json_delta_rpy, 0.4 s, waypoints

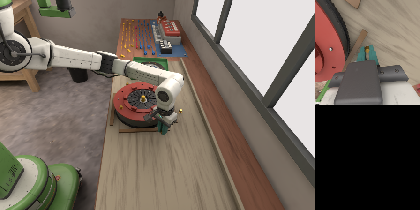R 797 63 69, 0 0 -100, 74 -67 0, 13. Base. Camera 734 -451 696, 4 73 -68, 100 0 6

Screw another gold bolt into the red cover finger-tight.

{"arm": {"position": {"x": -2.8, "y": 1.2, "z": 65.7}, "rotation": {"roll": 0.0, "pitch": -0.1, "yaw": 15.5}, "grip": 0.08}, "base": {"forward": -0.1, "left": 0.1, "turn_left": 0.0}}
